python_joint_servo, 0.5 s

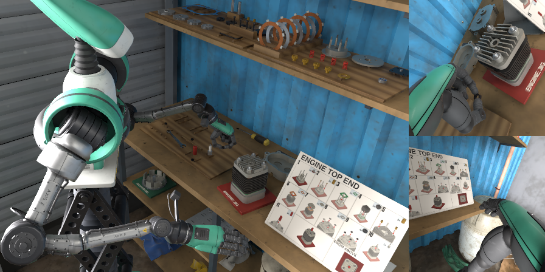R joints -42 36 9 129 -3 -25 67, 383 -293 166, 51 29 -81, 84 -38 39, 96, tips 15 -21 118, 21 115 119, 4 116 120, -12 116 116, -28 111 97. L joints 6 23 -12 115 16 -79 15, 462 206 169, -1 2 -100, -100 9 1, 2, tips 18 -34 106, 19 -58 108, 7 -45 65, -10 -42 57, -22 -41 52. Torso joints 445. Base. Camera 184 -1098 1038, 13 84 -52, 99 -12 5
right.servo_j([-0.725, 0.623, 0.156, 2.255, -0.048, -0.443, 1.175])
right.gripper.move(0.096)
right.move_thumb(0.015, -0.021, 0.118)
right.move_index(0.021, 0.115, 0.119)
right.move_middle(0.004, 0.116, 0.120)
right.move_ring(-0.012, 0.116, 0.116)
right.move_little(-0.028, 0.111, 0.097)
left.servo_j([0.110, 0.402, -0.204, 2.009, 0.275, -1.386, 0.256])
left.gripper.move(0.002)
left.move_thumb(0.018, -0.034, 0.106)
left.move_index(0.019, -0.058, 0.108)
left.move_middle(0.007, -0.045, 0.065)
left.move_ring(-0.010, -0.042, 0.057)
left.move_little(-0.022, -0.041, 0.052)
torso.move(0.445)
base.move(0.000, 0.000, 0.000)

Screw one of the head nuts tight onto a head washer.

right.servo_j([-0.726, 0.623, 0.156, 2.256, -0.047, -0.442, 1.175])
right.move_ring(-0.012, 0.115, 0.117)
right.move_little(-0.028, 0.113, 0.096)
left.servo_j([0.349, 0.260, -0.350, 1.829, 0.197, -1.437, 0.289])
left.gripper.move(0.000)
left.move_thumb(0.018, -0.036, 0.105)
left.move_index(0.019, -0.054, 0.106)
left.move_ring(-0.010, -0.041, 0.058)
left.move_little(-0.021, -0.041, 0.052)
